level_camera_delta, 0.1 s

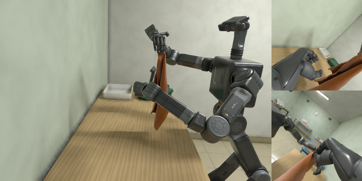R 162 126 1220, 11 86 -49, 20 -50 -84, 0, tips 16 48 121, 16 60 125, 4 55 124, -12 53 122, -28 55 109. L 69 303 1086, 39 26 88, 91 0 -41, 36, tips 15 -21 125, 21 -72 125, 4 -72 125, -12 -73 122, -27 -75 110. Base. Camera 678, 1 29 96, 100 -5 0

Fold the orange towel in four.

R501500498500500500500t504526485i503478491m500493496r500500500l500500500 L501500498500500500501t500500500i500499500m500500500r500500500l500500500 B497471501
